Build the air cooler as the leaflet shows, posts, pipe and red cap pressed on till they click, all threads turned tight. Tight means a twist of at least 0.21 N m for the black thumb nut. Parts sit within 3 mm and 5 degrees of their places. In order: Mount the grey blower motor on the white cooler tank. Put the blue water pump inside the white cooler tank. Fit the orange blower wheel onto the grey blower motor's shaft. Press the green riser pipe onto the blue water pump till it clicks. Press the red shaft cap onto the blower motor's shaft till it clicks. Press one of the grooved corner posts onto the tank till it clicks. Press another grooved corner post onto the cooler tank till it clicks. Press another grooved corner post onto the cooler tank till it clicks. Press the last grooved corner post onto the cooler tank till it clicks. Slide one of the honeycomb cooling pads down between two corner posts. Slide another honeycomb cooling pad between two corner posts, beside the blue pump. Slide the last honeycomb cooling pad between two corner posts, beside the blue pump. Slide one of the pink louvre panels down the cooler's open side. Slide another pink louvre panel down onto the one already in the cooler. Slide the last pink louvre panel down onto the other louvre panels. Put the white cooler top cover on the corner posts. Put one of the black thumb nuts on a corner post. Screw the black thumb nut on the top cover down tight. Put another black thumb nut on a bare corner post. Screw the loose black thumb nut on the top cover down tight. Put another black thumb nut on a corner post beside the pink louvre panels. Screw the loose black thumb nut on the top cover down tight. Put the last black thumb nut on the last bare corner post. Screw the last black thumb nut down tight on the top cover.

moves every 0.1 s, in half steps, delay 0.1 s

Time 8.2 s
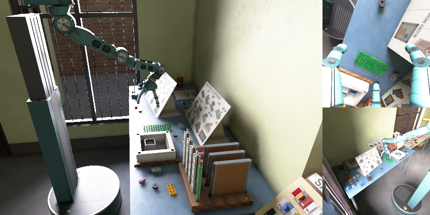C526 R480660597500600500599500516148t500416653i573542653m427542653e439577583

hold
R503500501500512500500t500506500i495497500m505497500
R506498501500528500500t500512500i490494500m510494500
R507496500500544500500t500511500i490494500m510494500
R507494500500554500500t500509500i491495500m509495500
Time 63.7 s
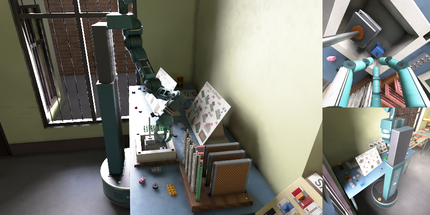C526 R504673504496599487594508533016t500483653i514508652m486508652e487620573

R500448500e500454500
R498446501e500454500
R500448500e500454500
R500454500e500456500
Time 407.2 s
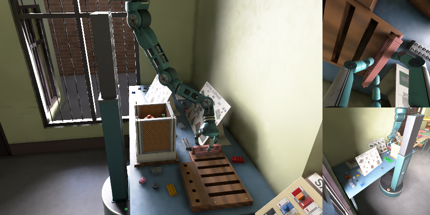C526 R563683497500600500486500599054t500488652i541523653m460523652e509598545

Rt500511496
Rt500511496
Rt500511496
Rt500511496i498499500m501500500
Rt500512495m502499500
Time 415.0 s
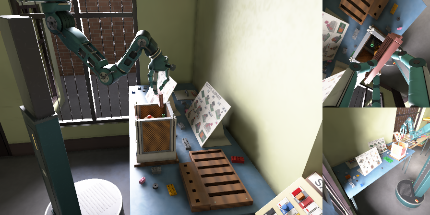C526 R497597501500600500403500476052t500495652i543525653m458524653e435584514

hold
hold
hold
R514520493498504501500
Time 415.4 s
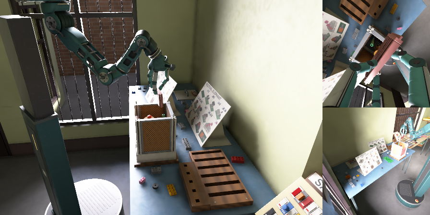C526 R497597501500600500403500476052t500495652i543525653m458524653e435584514

R519538485498508501500
R485548495498510501500
R441546512498510501500
R412538527498508501500
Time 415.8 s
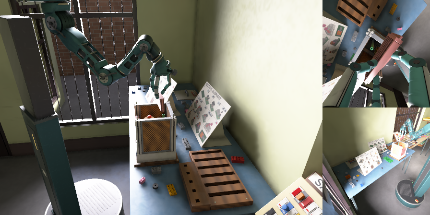C526 R496605500499600499402499481052t500495652i543525653m458524653e429590516

R406528531
R406520531500504500500
R415520527500504500500
R440524518
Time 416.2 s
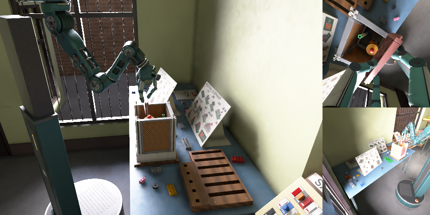C526 R477610506500600498401499485052t500495652i543525653m458524653e415600521

R463528513499502503500
R484520505
R495508503
hold
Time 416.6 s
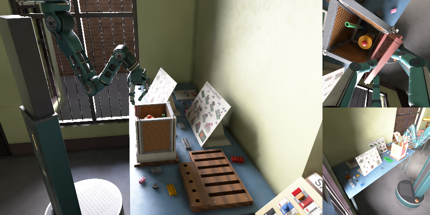C526 R470615508499600498401499486052t500495652i543525653m458524653e410603523

hold
hold
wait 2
R499500498504500502500
R498500497508500504500
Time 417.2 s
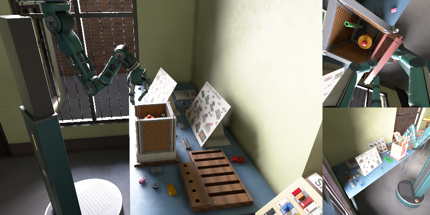C526 R470615508498600498401498486052t500495652i543525653m458524653e410603523

R499500496509500503500
R499498496509502503500
R499498496509502503500
R498500497507500503500
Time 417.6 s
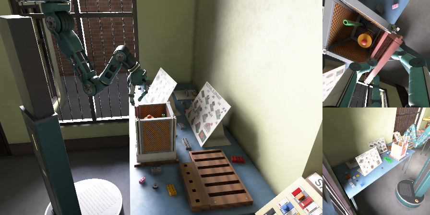C526 R470615508496600505401496487052t500495652i543525653m458524653e411602521

R499500498504500502500
R499500498503500501500
R499504498503500501500
R499510498
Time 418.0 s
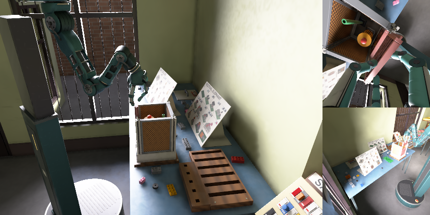C526 R470615507494600508401496486052t500495652i543525653m458524653e411602520

R501508497
R501506497
R499506498497502499500
R498508501496502501500
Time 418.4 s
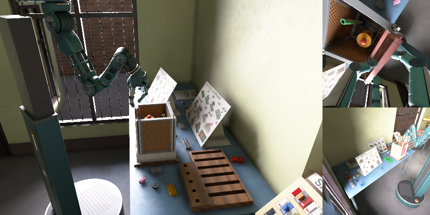C526 R470617507494599509401495486052t500495652i543525653m458524653e411602520

R499508506494500499500
R498508508494500499500
hold
hold
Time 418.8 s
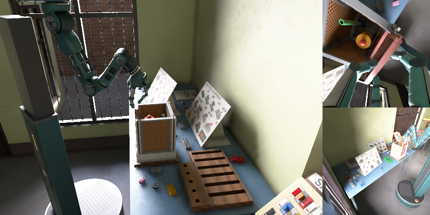C526 R470618507495600505401496487052t500495652i543525653m458524653e409603522

hold
R498524501
R498548501
R498556501
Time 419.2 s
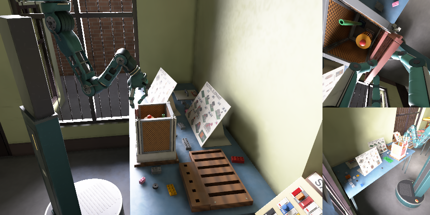C526 R470621507495600505401495487052t500495652i543525653m458524653e407604523

R498550501
R498540501
R498532501
R498524501
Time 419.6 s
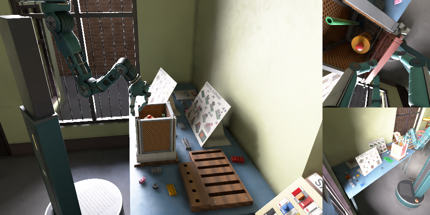C526 R470631508495600504401495487052t500495652i542524653m458524653e402606525

R498518501
R498510501
hold
hold
